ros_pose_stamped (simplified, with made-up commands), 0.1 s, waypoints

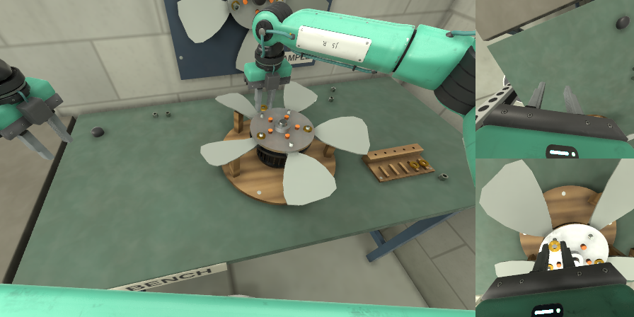R 654 -44 150, 0 0 -100, 31 -95 0, 24. L 423 395 205, 0 0 -100, 97 -25 0, 40. Base. Head 3 50. Camera 132 6 532, 64 3 -77, 5 -100 0
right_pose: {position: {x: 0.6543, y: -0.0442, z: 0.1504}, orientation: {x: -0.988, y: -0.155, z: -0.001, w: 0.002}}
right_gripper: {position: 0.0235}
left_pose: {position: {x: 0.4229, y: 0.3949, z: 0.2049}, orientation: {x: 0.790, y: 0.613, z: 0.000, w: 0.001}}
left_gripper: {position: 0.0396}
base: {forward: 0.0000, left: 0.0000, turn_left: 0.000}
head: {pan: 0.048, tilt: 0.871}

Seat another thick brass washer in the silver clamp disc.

right_pose: {position: {x: 0.6534, y: -0.0443, z: 0.1445}, orientation: {x: -0.988, y: -0.151, z: 0.000, w: 0.001}}
right_gripper: {position: 0.0003}
left_pose: {position: {x: 0.4230, y: 0.3946, z: 0.2050}, orientation: {x: 0.790, y: 0.613, z: -0.001, w: 0.002}}
base: {forward: -0.0003, left: 0.0007, turn_left: 0.000}
head: {pan: 0.045, tilt: 0.872}
